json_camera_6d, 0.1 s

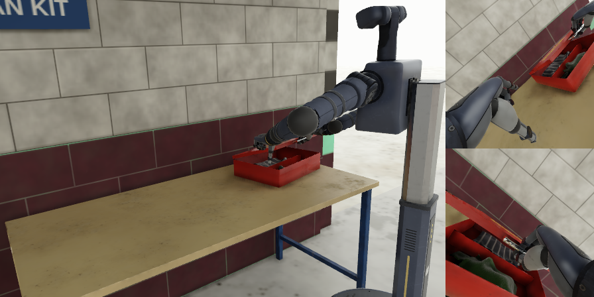R 427 -35 1983, -36 73 59, -63 -65 43, 0, tips 14 44 123, 20 49 125, 4 45 123, -12 43 119, -27 50 109. L 189 23 1622, -9 77 63, 29 63 -72, 72, tips 15 12 123, 15 -105 124, 7 -44 74, -10 -40 67, -21 -39 60. Base. Camera 697, -4 -97 -25
{"right": {"position": [0.427, -0.035, 1.983], "rotation": [-0.692, 0.213, -0.690, -0.626, -0.654, 0.426], "gripper": 0.000, "thumb": [0.014, 0.044, 0.123], "index": [0.020, 0.049, 0.125], "middle": [0.004, 0.045, 0.123], "ring": [-0.012, 0.043, 0.119], "little": [-0.027, 0.050, 0.109]}, "left": {"position": [0.189, 0.023, 1.622], "rotation": [0.954, -0.116, 0.277, 0.286, 0.629, -0.723], "gripper": 0.072, "thumb": [0.015, 0.012, 0.123], "index": [0.015, -0.105, 0.124], "middle": [0.007, -0.044, 0.074], "ring": [-0.010, -0.040, 0.067], "little": [-0.021, -0.039, 0.060]}, "base": [0.000, 0.000, 0.000]}

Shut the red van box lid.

{"right": {"position": [0.429, -0.026, 1.984], "rotation": [-0.693, 0.212, -0.689, -0.625, -0.653, 0.428], "gripper": 0.000, "thumb": [0.019, 0.070, 0.109], "index": [0.019, 0.032, 0.117], "middle": [0.004, 0.042, 0.121], "ring": [-0.012, 0.046, 0.120], "little": [-0.027, 0.051, 0.109]}, "left": {"position": [0.189, 0.023, 1.623], "rotation": [0.954, -0.116, 0.277, 0.286, 0.629, -0.723], "gripper": 0.072, "thumb": [0.015, 0.012, 0.123], "index": [0.015, -0.105, 0.124], "middle": [0.007, -0.044, 0.074], "ring": [-0.010, -0.040, 0.067], "little": [-0.021, -0.039, 0.060]}, "base": [0.000, 0.000, 0.000]}
